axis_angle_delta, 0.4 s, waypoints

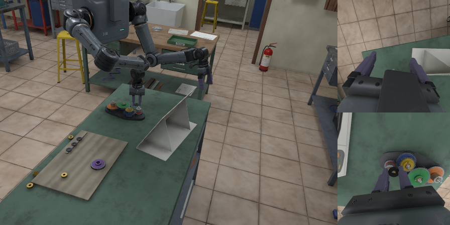R 320 -37 109, -1 0 -100, -71 -71 1, 28. L 609 311 226, 34 0 -94, 0 -100 0, 94. Base. Camera 1355 -1163 1031, -48 69 -54, 79 61 8

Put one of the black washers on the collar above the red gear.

right position: 0.4 1.8 -0.9; rotation: 0.88 -0.48 -0.01 0.1; gripper: 0.0
left position: 0.0 0.0 0.0; rotation: -0.89 -0.22 -0.40 0.1
base: 0.0 0.0 0.0
